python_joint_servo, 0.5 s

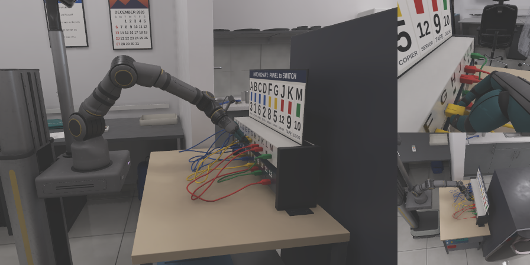R joints 34 39 45 91 89 -58 -17, 633 -116 143, 70 -2 -72, -9 -99 -6, 2, tips 12 28 104, 13 49 105, 6 37 61. Torso joints 485. Base. Camera 367 -1004 394, 10 97 -23, 99 -11 -3
arm.servo_j([0.595, 0.681, 0.783, 1.596, 1.554, -1.014, -0.291])
arm.gripper.move(0.002)
arm.move_thumb(0.012, 0.028, 0.104)
arm.move_index(0.013, 0.049, 0.105)
arm.move_middle(0.006, 0.037, 0.061)
torso.move(0.485)
base.move(0.000, 0.000, 0.000)

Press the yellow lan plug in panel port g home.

arm.servo_j([0.582, 0.742, 0.817, 1.503, 1.598, -1.070, -0.308])
arm.gripper.move(0.000)
arm.move_thumb(0.018, 0.064, 0.083)
arm.move_index(0.021, 0.015, 0.083)
arm.move_middle(0.006, 0.037, 0.056)
